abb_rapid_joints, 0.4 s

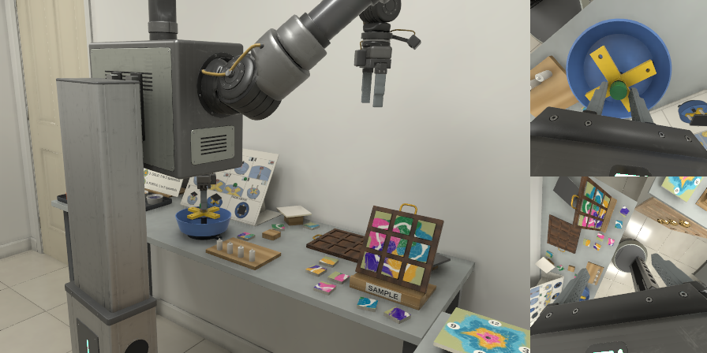R joints 153 43 -128 122 -77 42 -156, 402 -330 1338, 0 0 -100, -72 -70 0, 110. L joints 72 51 -101 108 -69 -18 108, 429 342 914, 0 0 -100, 59 81 0, 38. Torso joints 885. Base. Camera -545 -888 1415, 70 67 -24, 69 -72 2
T_ROB_R: MoveAbsJ [153.3,43.2,-127.8,122.2,-76.8,41.6,-155.6], vmax, fine, tool0;
T_ROB_R: g_MoveTo 110.0;
T_ROB_L: MoveAbsJ [71.9,50.5,-100.6,107.5,-69.3,-18.0,108.4], vmax, fine, tool0;
T_ROB_L: g_MoveTo 38.1;
Set_torso [885.1];
Set_base [0.0,0.0,0.0];

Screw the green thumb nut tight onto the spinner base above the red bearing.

T_ROB_R: MoveAbsJ [153.3,43.2,-127.7,122.2,-76.9,41.7,-155.6], vmax, fine, tool0;
T_ROB_L: MoveAbsJ [69.6,50.7,-97.0,107.5,-71.5,-19.0,151.3], vmax, fine, tool0;
